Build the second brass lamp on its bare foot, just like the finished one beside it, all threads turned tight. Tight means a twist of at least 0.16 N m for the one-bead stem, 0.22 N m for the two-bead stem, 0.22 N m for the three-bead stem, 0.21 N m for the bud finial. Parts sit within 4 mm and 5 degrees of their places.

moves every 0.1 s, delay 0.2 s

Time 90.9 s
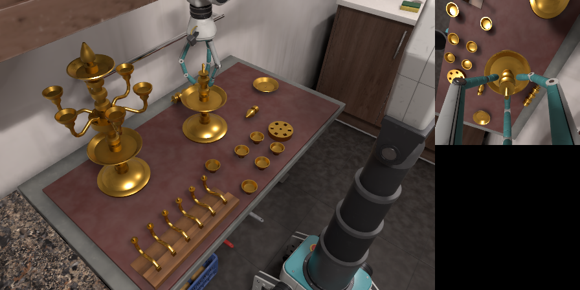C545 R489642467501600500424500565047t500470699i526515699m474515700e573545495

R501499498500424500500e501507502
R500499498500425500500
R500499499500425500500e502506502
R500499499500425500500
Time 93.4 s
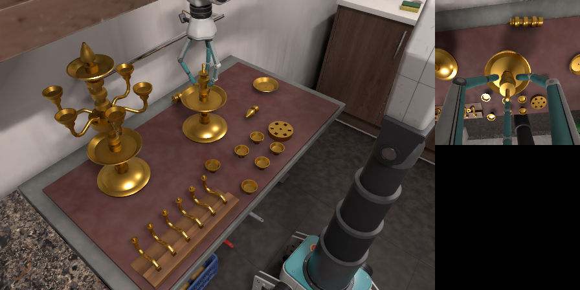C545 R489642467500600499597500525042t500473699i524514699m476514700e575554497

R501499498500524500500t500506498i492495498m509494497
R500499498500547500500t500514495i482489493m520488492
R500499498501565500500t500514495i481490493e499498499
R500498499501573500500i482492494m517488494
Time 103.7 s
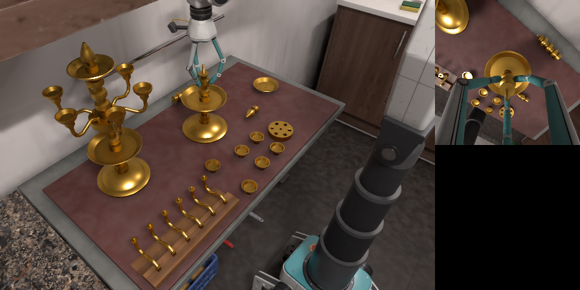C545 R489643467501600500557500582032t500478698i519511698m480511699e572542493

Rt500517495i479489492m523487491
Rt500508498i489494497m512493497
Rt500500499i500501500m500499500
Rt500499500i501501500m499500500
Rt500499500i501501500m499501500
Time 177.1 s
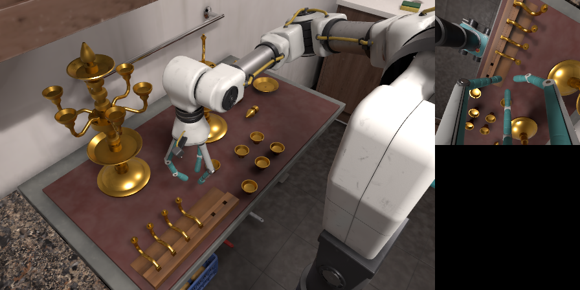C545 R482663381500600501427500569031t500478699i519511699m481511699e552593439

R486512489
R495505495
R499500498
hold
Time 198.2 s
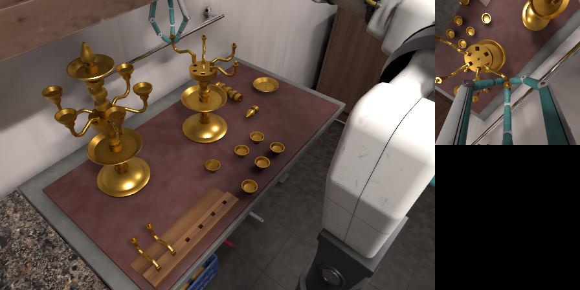C545 R466615480501600497412502548009t500489698i510505698m492505698e549556444

R500503497
R501504497
R501504498
R501504498
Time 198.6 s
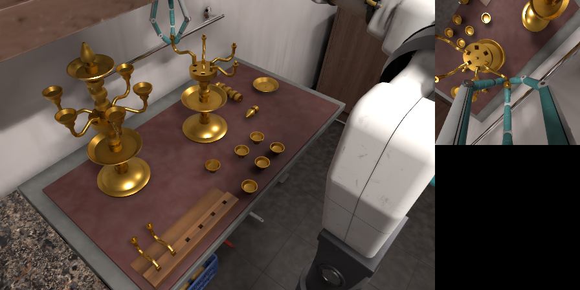C545 R466616480501600496412502547009t500489698i510505698m492505698e549556444

R501504497
Ri475480486m523486489
hold
R501499498
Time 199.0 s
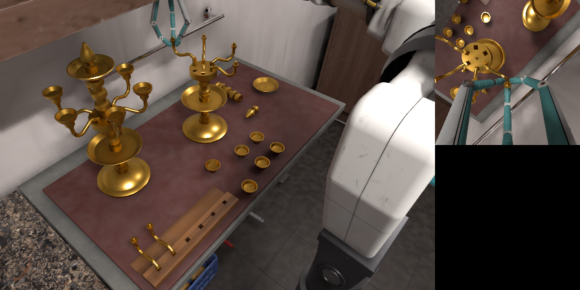C545 R466618480501600496412502547009t500489698i510505698m492505698e550557445

hold
hold
hold
hold
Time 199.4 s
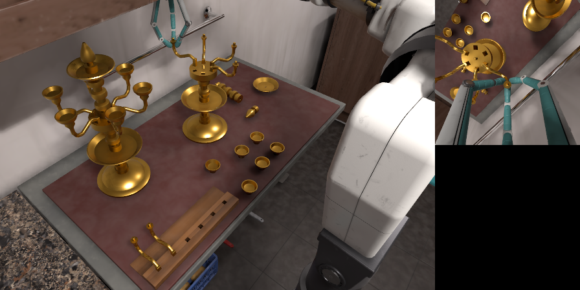C545 R466619480501600496412502547009t500489698i510505698m492505698e550558445

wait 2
R500501498
R500503498
R500506498
R501506498
R501504498
hold
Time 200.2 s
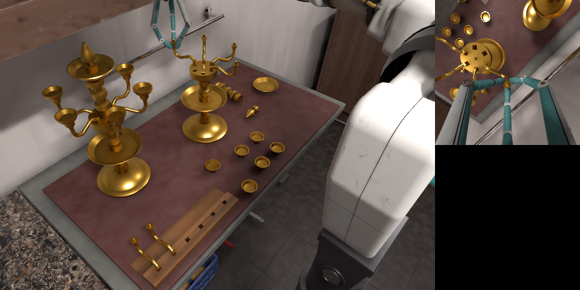C545 R466620480501600496412502547009t500489698i510505698m492505698e550559445

hold
R500499497
hold
hold
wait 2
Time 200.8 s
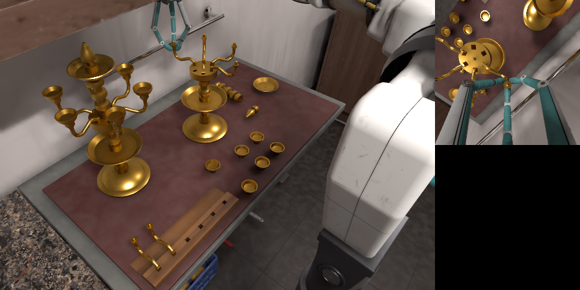C545 R466621480501600496412502547009t500489698i510505698m492505698e550559445

Rt501522492m522486490
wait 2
R506498506500510500500e501496501
R513498514500521500500
R522498522500533500500
R528498524500540500500
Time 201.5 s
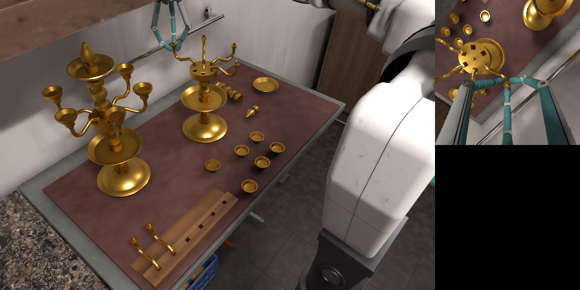C545 R467621481500600496414502551009t500488698i510505698m492505698e551559445

R533498523500544500500
R536499519500545500500
R539499514500545500500
R541499509500545500500e541503512
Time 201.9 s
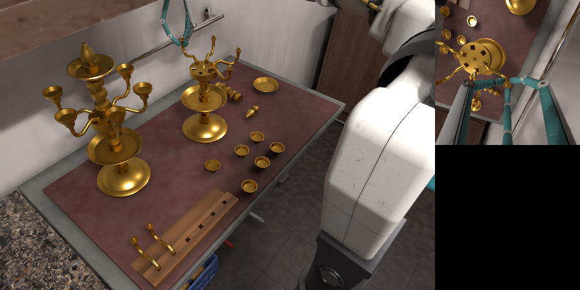C545 R475621489499600497445502583009t500489698i510505698m492505698e559560449

R542499504500545500500
R542498499500545500500
R541499493500545500500
R540499488500545500500
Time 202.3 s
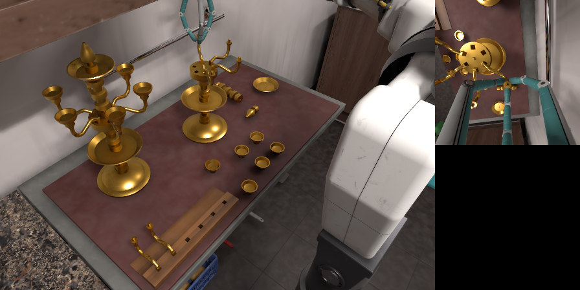C545 R487621493497600498486502599009t500489698i510505698m492505698e570560452

R538498483500545500500
R536498478499545500500e542503502
R533498473499545499500t501522491i474480485m521487490e540500500
R530499470499545499500
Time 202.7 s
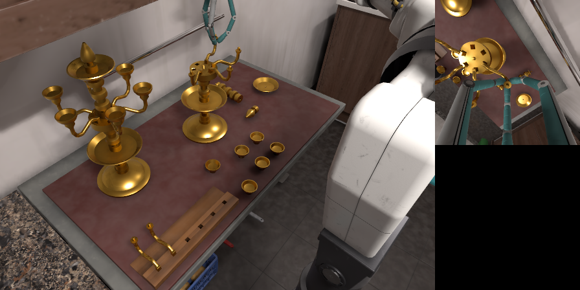C545 R501621490496600500542502591009t500489698i510505698m492505698e590563454

R524498470500542500500
R519499472500536500500
R511498480500524500500
hold
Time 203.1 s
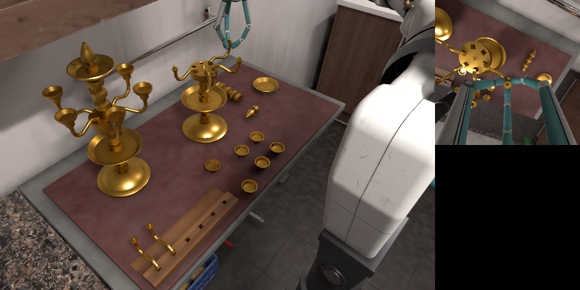C545 R510621483497600501577502564009t500489698i510505698m491504698e599563454

R501498495
R500499498499501500500
hold
R500498498
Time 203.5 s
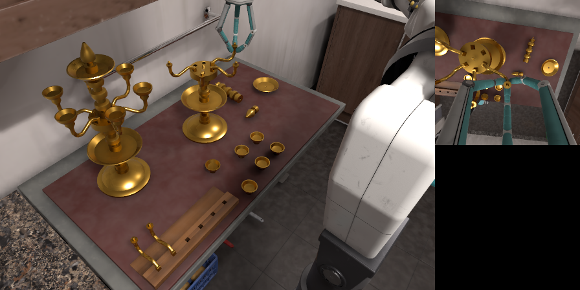C545 R513621478497600502589502546009t500488698i510505698m492504698e603563453

hold
R500498498
hold
hold
hold
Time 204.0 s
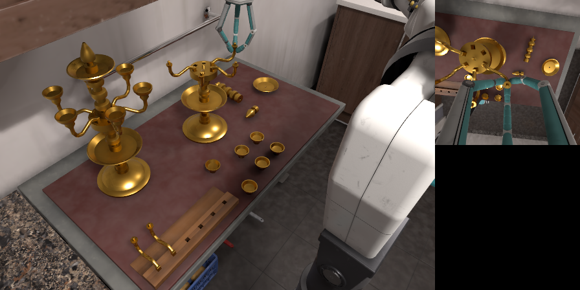C545 R513621478497600501589502546009t500488698i510505698m491504698e603563453

hold
Rt501517494i480485490m516490493
Rt500506498i493495497m505497498
Rt500499500i501500500m499500500
Rt500499500i501500500m499501500
Rt500498500i501500500m499501500
Rt500498500i502501500m499501500
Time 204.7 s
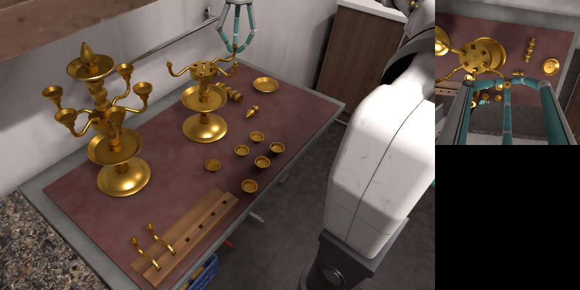C545 R513621478497600501589502546013t500486699i511506698m490506698e603563453

Rt500494500i505503500m494503500
Rt500494500i507504500m493504500
Rt500495501i505503501m494504501
Ri503502501m496502501
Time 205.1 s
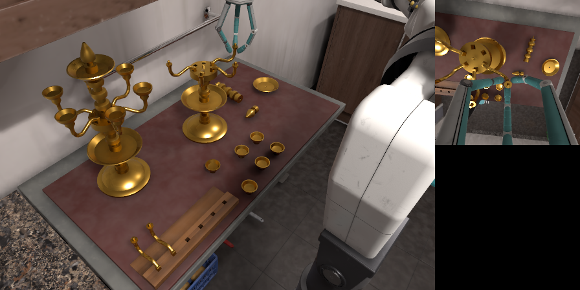C545 R513621478497600501589502546024t500481699i516509699m485509698e603563453

R500497498t500498501m498501501
R500487498t500499500
R501475495
R501465483501498500500
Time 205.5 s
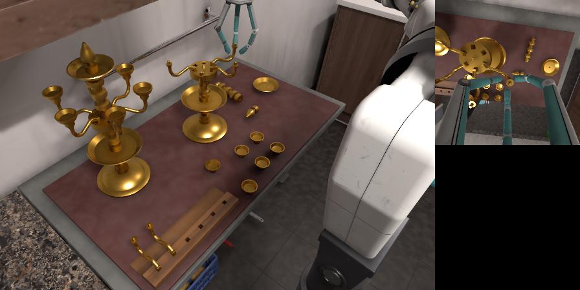C545 R513621478497600501589502546031t500478700i519511699m481511699e603563453

R501465466501495500500
R500476446501487500500
R499490430500479500500e507495499
R497502421500473499500
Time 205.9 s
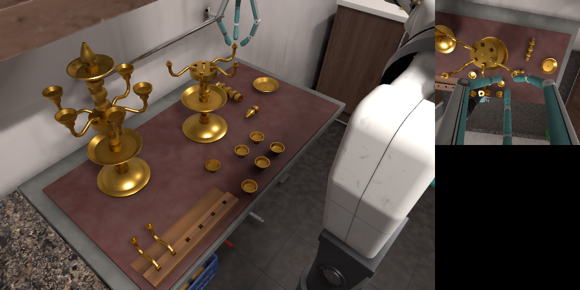C545 R513611470496600502586502551031t500478700i519511699m481511699e604560453

R495508418500470499500
R493511417500469499500
R491514418500469499500
R490516419500470500500
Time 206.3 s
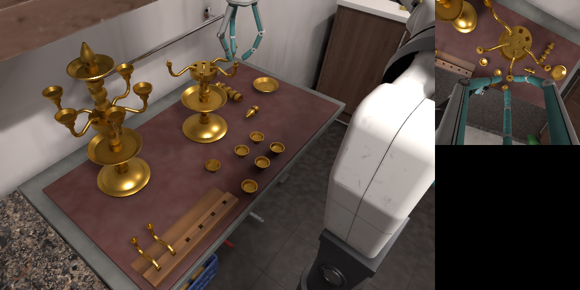C545 R512612444497600502566501575031t500478700i519511699m481511699e603560453

R488518420499470500500
R485520420499470500500e462509500
R483522421499470499500
R480524423500470499500
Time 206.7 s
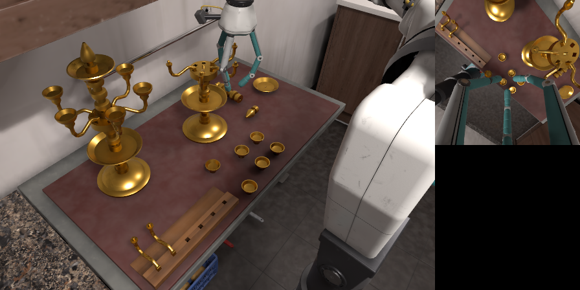C545 R509617422496600501540500592031t500478700i519511699m481511699e596562454

R477527425500469499500
R474531428500469499500
R471533430500469500500
R467536434500469500500
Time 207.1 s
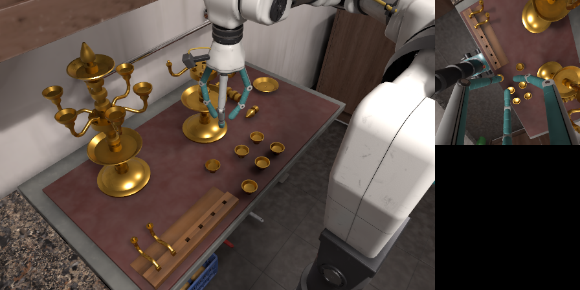C545 R502626397498600500507500600031t500478700i519511699m481511699e577566453

R464539437500468500500
R459543443500468500500e441523469
R456546448500468500500e446523467
R452548456500468500500
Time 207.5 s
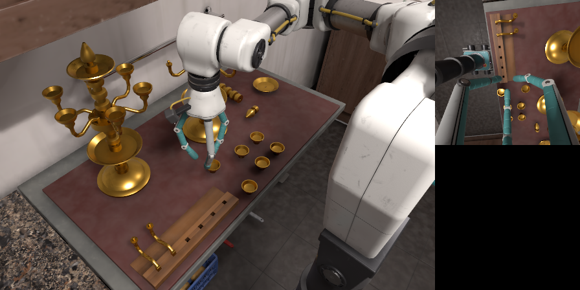C545 R491638376499600500471500596031t500478700i519511699m481511699e554574445

R449550463500469500500
R447551472501471500500
R448550480501475500500
R454543487500482501500
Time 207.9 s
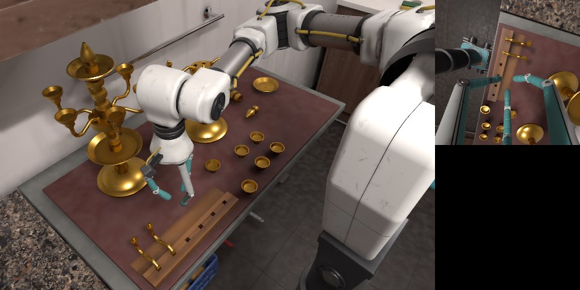C545 R473656361500600500436500577031t500478700i519511699m481511699e532584430

R463533493500489501500
R478520497
hold
R497503499
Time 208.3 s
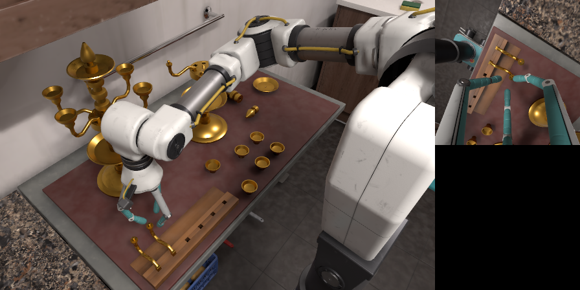C545 R461668358501600500424500565031t500478700i519511699m481511699e526588422

R500500498
hold
hold
hold
hold
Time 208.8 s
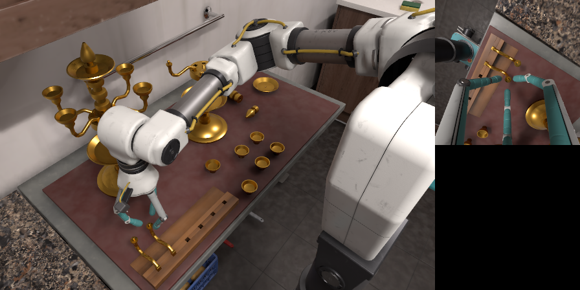C545 R459670358500600500424500565031t500478700i519511699m481511699e525589421

hold
R500499499
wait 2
R499508499500499500500
R499516499
R499523498e501509496
R499523499
R499517499
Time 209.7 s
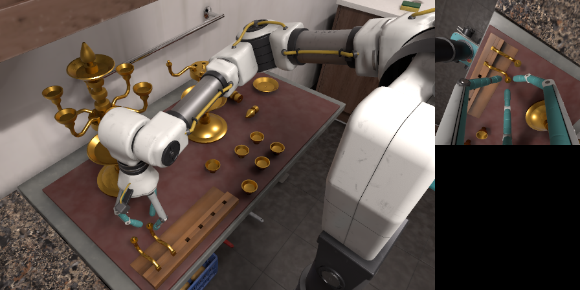C545 R459673358500600500423500564031t500478700i519511699m481511699e525591420

hold
hold
hold
hold
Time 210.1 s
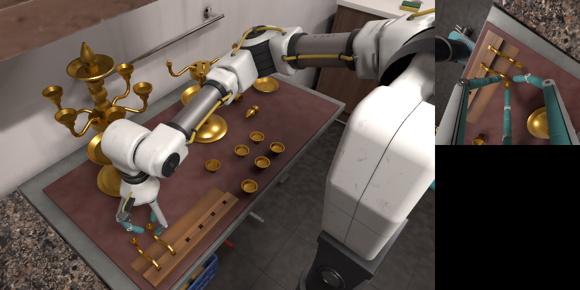C545 R459678358500600500423500564031t500478700i519511699m481511699e525592419

Rt500506500i495497500m505497500
Rt500512500i490495500m510495500
Rt500512500i490494500m510494500
Rt500504498i495497498m505497498
Rt500510495i488493494m512493494
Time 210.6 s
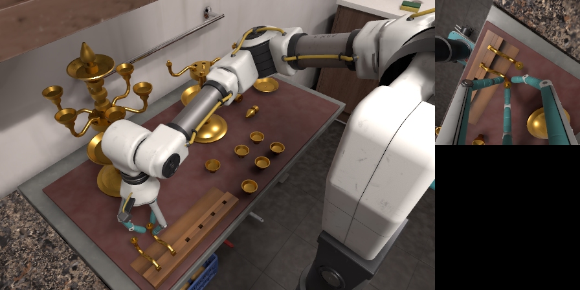C545 R459678358500600500423500564016t500486700i512507700m488507700e525592419

Rt500518492i478487489m522487489
Rt500523491i474485487m526485487
Rm524486488
R500492498t500521492
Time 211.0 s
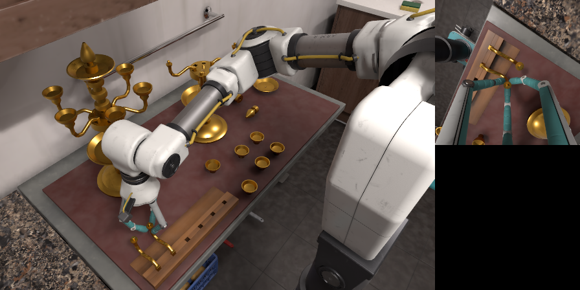C545 R459678358500600500423500564009t500488698i509506698m492505698e525592419

R500479498
R509470506i475484488
R526469519
R545475533500501500500e539485542
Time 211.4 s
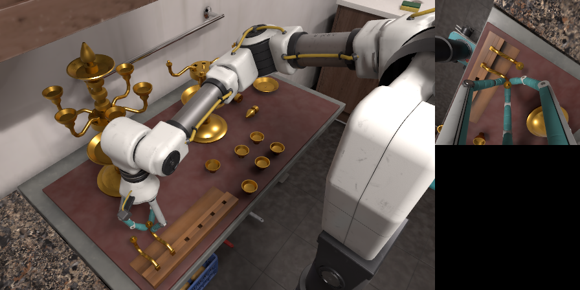C545 R459674358500600500423500564008t500489698i509506698m492505698e526590421

R558482544500504500500e554487549
R563484550500506500500
R564484553500508499500
R561480555500509499500
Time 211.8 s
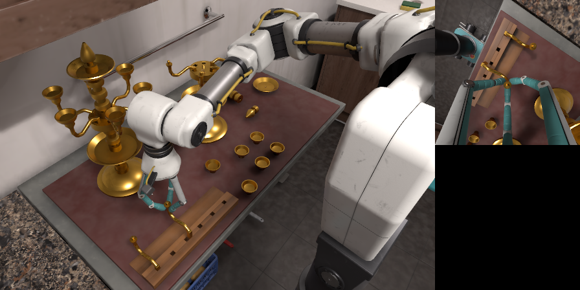C545 R472667369499600500425499566008t500489698i509506698m492505698e535587431

R557475556499510499500
R552469558499511499500e576473531
R547464559500511499500i475483487m523485489e575467526
R540457560500512499500
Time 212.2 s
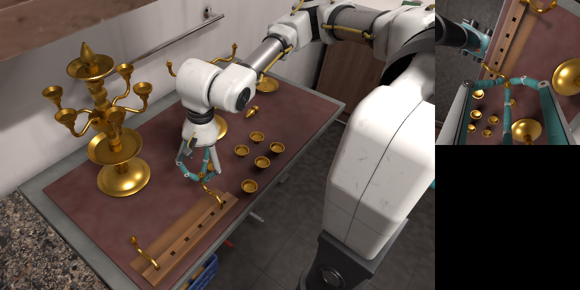C545 R494660390499600499433500574008t500489698i509506698m492505698e566581448

R534453559500512498500
R526447560500513499500
R518444560500513499500
R510441560500514499500
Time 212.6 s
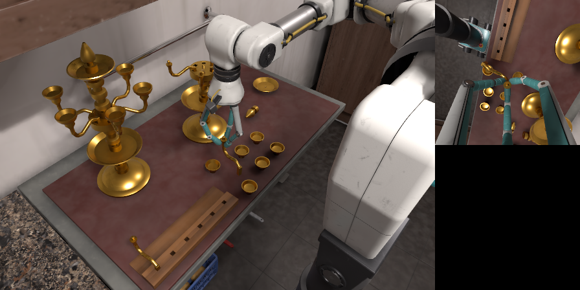C545 R507645410499600499444500583008t500489698i509506698m492505698e588569453

R503440560499514499500
R496440560499514499500i476482487m523486489
R490441560500515499500
R485443560500515499500e493476500
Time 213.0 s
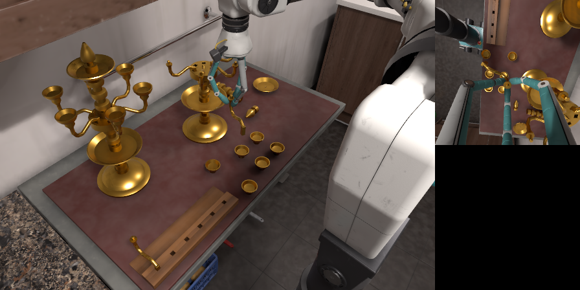C545 R509626431499600498458501591008t500489698i509506698m492505698e598560454

R480447562500515499500e484477500
R475453565500516499500e477478499
R472462569500517499500e468484499
R471474572500517500500e465488498
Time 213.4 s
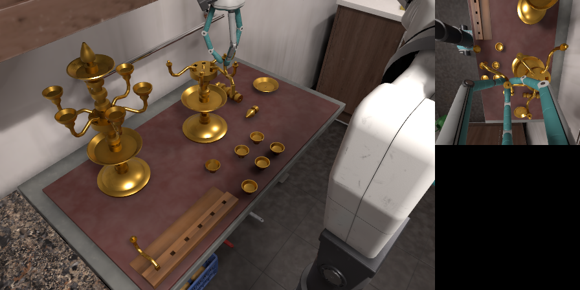C545 R503609452500600497474503597008t500489698i509505698m492505698e593552454

R471488575500517500500
R475505574501516500500
R480520571501514500500
R486529558501510500500
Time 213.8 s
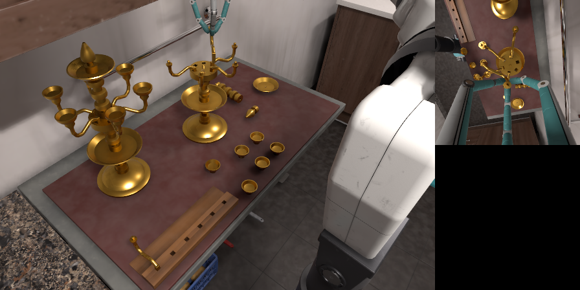C545 R494604476500600496493504600008t500489698i509505698m492505698e580549453

R492532541
R496526522502502500500
R499515509
hold
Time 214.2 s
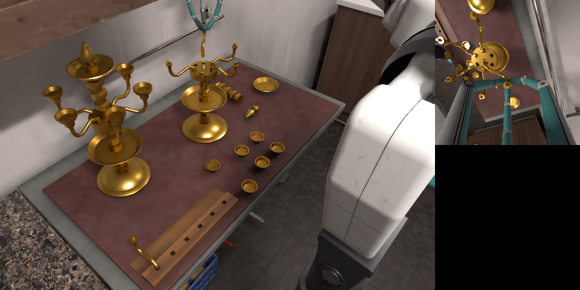C545 R490612492500600495502505600008t500489698i509505698m492505698e572552452

hold
hold
Ri476481487
hold
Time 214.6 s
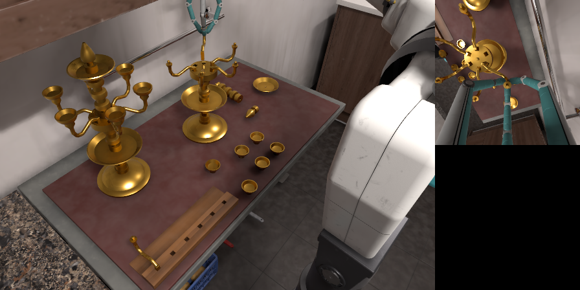C545 R490615493500600497502503600008t500489698i509505698m492505698e571554452

hold
hold
hold
R501498497
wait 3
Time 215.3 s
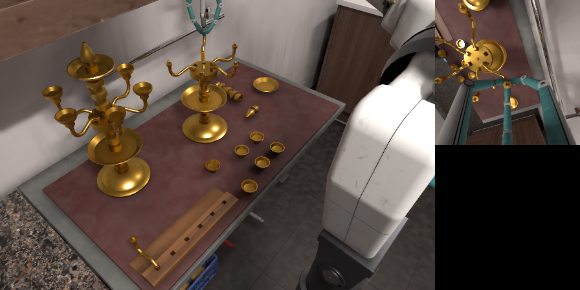C545 R490615493500600497502503600008t500489698i510505698m492505698e571554452

R500498498
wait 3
R501499499500498502500t501521492i476481487m522485489
R502500500500497502500
R502501500
R502502499
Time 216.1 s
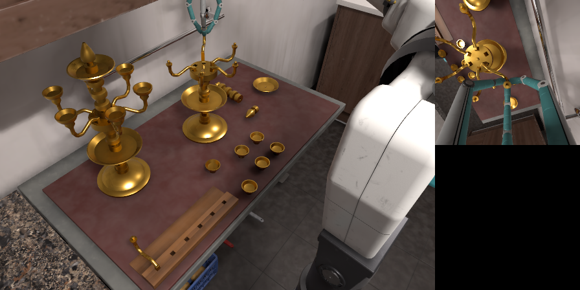C545 R490615493499600497501503600008t500488698i510505698m492504698e571554452

R500503498
R500504498
R500504498
R500504497
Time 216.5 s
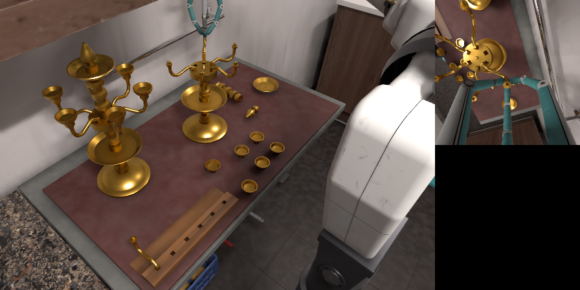C545 R490616494498600497499503600008t500488698i510505698m492504698e572554452

R500504497
R500503496
hold
hold
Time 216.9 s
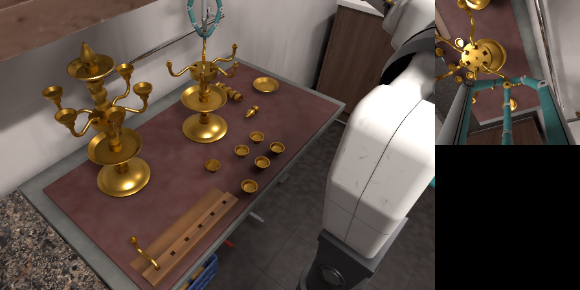C545 R490618494498600497499503600008t500488698i510505698m492504698e573556452

hold
R500501498t501521492m521485490e500499499
R500504498
R500506498
R500507498
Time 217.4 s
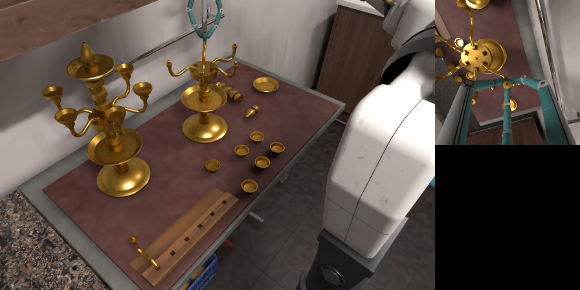C545 R490619493498600497499503600008t500488698i510505698m492504698e573555452

hold
hold
hold
hold
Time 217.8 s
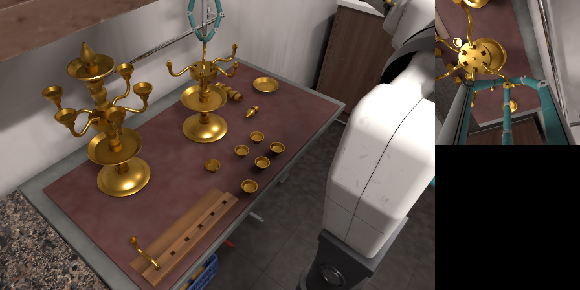C545 R490622493498600497499503600008t500488698i510505698m492504698e573556452

Rt500511496i487490494m511493495
Rt500501500i500500501m500500501
Rt500499500i501500500m499500500
Rt500499500i501501500m499501500
Rt500498499i501500499m499501499
Rt500498499i502501499m498501499
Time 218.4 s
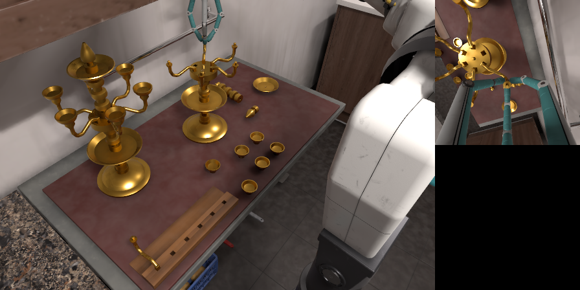C545 R490622493498600497499503600012t500487699i511506699m490505699e573556452

R500499498t500493500i507504500m493504500
Rt500494501m493504501
Rt500495501i505503501m494504501
Rm497502501
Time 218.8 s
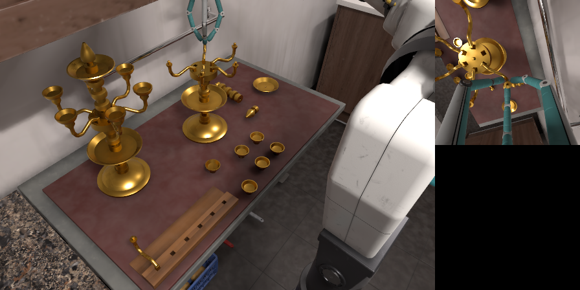C545 R490622493498600497499503600019t500483698i514508698m487507698e573556452

R501492498
R501480498
R501468499
R501462499
